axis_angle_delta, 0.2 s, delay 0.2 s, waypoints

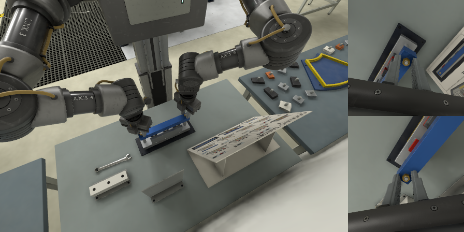R 343 -193 132, 0 -1 -100, 61 79 0, 21. L 326 26 133, 0 0 -100, 92 39 0, 21. Base. Camera 675 -163 741, -50 19 -85, 37 93 -1

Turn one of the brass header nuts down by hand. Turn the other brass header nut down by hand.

right position: 0.1 0.0 0.0; rotation: -0.18 0.17 -0.97 0.9; gripper: 0.0
left position: 0.0 0.0 -0.1; rotation: 0.05 0.03 -1.00 0.8; gripper: 0.0
base: 0.0 0.0 0.1
